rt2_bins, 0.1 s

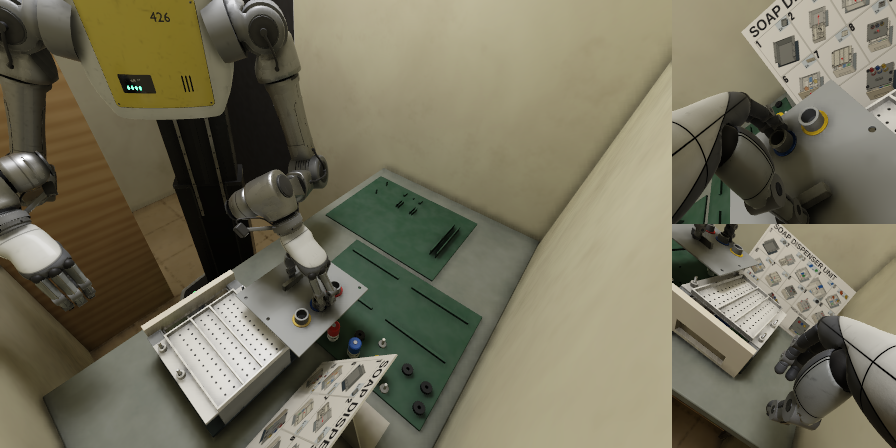R 466 -164 213, 6 6 -100, 73 68 9, 33, tips 15 26 135, 25 75 135, 6 76 135, -11 76 131. L 502 283 170, 3 3 -100, -79 -61 -4, 94, tips 10 4 134, 27 -106 135, 6 -106 136, -11 -47 60. Base. Camera 916 234 752, -72 18 -67, 19 98 6

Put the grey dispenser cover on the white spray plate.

0 128 128 128 128 128 128 173 128 128 128 128 128 128 128 128 128 128 128 128 136 104 128 128 129 127 60 128 128 128 128 128 128 128 128 128 128 128 128 128 128 128
